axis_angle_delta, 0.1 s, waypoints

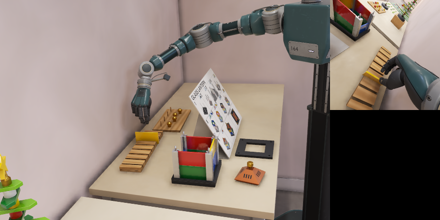R 608 -394 123, 1 0 -100, 71 70 0, 14, tips 15 32 124, 23 61 126, 6 61 125, -10 40 66, -21 39 60. Base. Camera 1222 891 714, -45 -81 -36, -85 51 -9

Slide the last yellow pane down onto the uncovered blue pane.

position: 0.0 0.0 -4.0; rotation: 0.43 -0.15 -0.89 0.6; gripper: 1.4; thumb: 0.0 0.0 0.0; index: 0.0 0.1 -0.1; middle: 0.0 0.0 0.0; ring: 0.0 0.1 -0.2; little: 0.0 0.0 0.0
base: 0.1 0.1 0.0
